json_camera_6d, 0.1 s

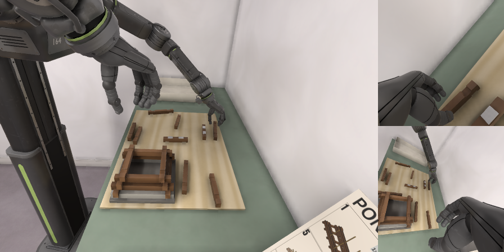R -103 -39 354, -8 85 52, 61 -37 70, 28, tips 12 19 105, 17 60 106, 3 60 105, -11 60 103, -23 62 91. L 126 -15 993, -10 85 52, -98 -16 7, 27, tips 13 -19 105, 18 -59 106, 3 -59 106, -11 -60 103, -24 -61 92. Base. Camera 556, 8 -85 -52
{"right": {"position": [-0.103, -0.039, 0.354], "rotation": [-0.790, -0.370, 0.489, 0.608, -0.373, 0.700], "gripper": 0.028, "thumb": [0.012, 0.019, 0.105], "index": [0.017, 0.060, 0.106], "middle": [0.003, 0.060, 0.105], "ring": [-0.011, 0.060, 0.103], "little": [-0.023, 0.062, 0.091]}, "left": {"position": [0.126, -0.015, 0.993], "rotation": [-0.144, 0.503, -0.852, -0.985, -0.158, 0.073], "gripper": 0.027, "thumb": [0.013, -0.019, 0.105], "index": [0.018, -0.059, 0.106], "middle": [0.003, -0.059, 0.106], "ring": [-0.011, -0.060, 0.103], "little": [-0.024, -0.061, 0.092]}, "base": [0.000, 0.000, 0.000]}

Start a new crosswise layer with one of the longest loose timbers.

{"right": {"position": [-0.103, -0.039, 0.354], "rotation": [-0.790, -0.370, 0.489, 0.608, -0.373, 0.700], "gripper": 0.028, "thumb": [0.013, 0.018, 0.105], "index": [0.017, 0.060, 0.105], "middle": [0.003, 0.060, 0.105], "ring": [-0.011, 0.061, 0.103], "little": [-0.023, 0.062, 0.091]}, "left": {"position": [0.131, -0.010, 1.004], "rotation": [-0.079, 0.518, -0.852, -0.994, -0.109, 0.026], "gripper": 0.027, "thumb": [0.013, -0.019, 0.105], "index": [0.018, -0.059, 0.106], "middle": [0.003, -0.059, 0.106], "ring": [-0.011, -0.060, 0.103], "little": [-0.024, -0.061, 0.092]}, "base": [0.000, 0.000, 0.000]}
